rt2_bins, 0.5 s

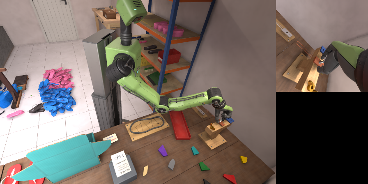R 686 -73 187, 23 -27 -93, 76 65 -1, 18, tips 15 22 124, 16 67 125, 7 43 74, -10 40 65. Base. Camera 321 -706 831, -19 73 -66, 96 29 4

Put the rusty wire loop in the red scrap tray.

0 128 128 122 129 128 128 202 128 126 128 128 131 129 127 128 128 128 128 129 128 128 128
